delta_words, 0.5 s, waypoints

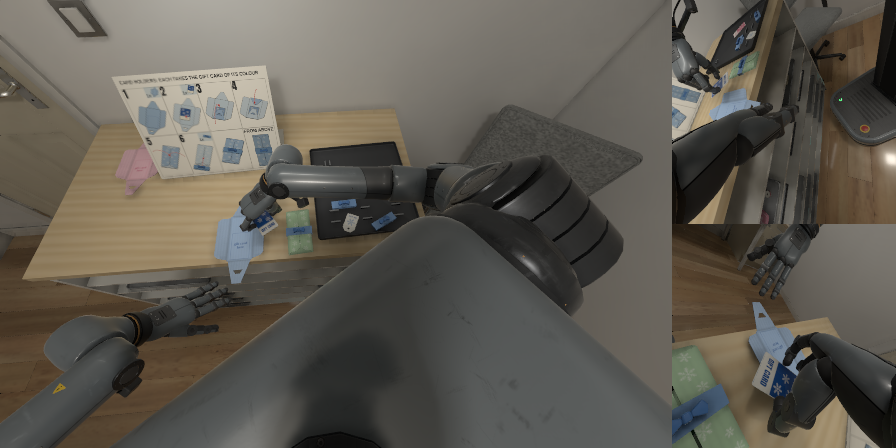R -215 624 333, -10 99 14, -86 -1 -52, 29, tips 17 16 108, 27 78 109, 6 45 63, -13 42 57. L -362 640 42, -24 96 -12, -65 -25 -72, 47, tips 71 -87 87, 34 -146 93, 6 -156 98, -22 -148 92. Base. Camera 1529, 0 89 45, 100 0 0

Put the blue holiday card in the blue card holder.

R left 66 down 13 near 45 tipaway 1 cw 26 close 15t500505499i499495499m500500500r500499500 L right 0 close 1i500500500m500499498r500500501
